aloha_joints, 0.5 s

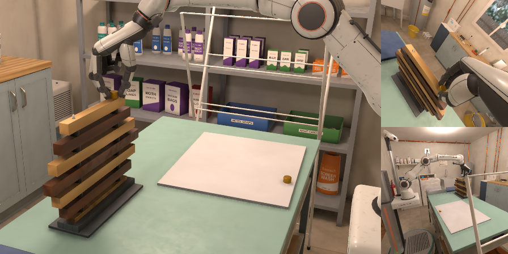R joints 10 41 51 5 67 -59, 840 -45 311, 0 1 -100, 92 39 0, 16, tips 21 47 176, 34 85 178, 9 84 178, -14 57 89, -30 56 80. Torso joints 575. Base. Camera 221 1047 664, 32 -88 -34, -94 -35 2
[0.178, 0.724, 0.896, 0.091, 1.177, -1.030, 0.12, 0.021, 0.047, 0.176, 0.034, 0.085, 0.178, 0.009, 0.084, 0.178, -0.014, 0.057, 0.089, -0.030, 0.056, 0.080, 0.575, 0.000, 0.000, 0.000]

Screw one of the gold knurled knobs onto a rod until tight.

[0.076, 0.595, 1.100, -0.286, 0.926, -0.172, 0.00, 0.023, 0.057, 0.173, 0.033, 0.079, 0.176, 0.009, 0.080, 0.177, -0.015, 0.058, 0.081, -0.030, 0.058, 0.075, 0.575, 0.000, 0.000, 0.000]
